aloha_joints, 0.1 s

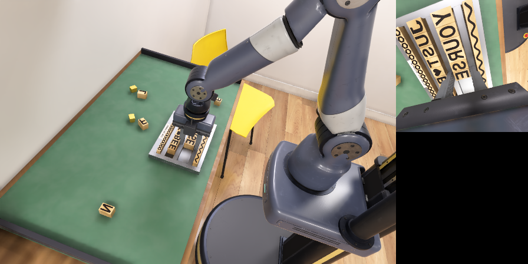R joints -7 33 105 0 42 97, 435 45 39, 0 0 -100, -100 0 0, 36. Torso joints 516. Base. Camera 351 536 627, 9 -68 -73, -94 -29 15
[-0.117, 0.579, 1.827, 0.003, 0.737, 1.686, 0.33, 0.516, 0.000, 0.000, 0.000]

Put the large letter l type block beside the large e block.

[-0.116, 0.547, 1.821, 0.003, 0.775, 1.685, 0.42, 0.516, 0.000, 0.000, 0.000]
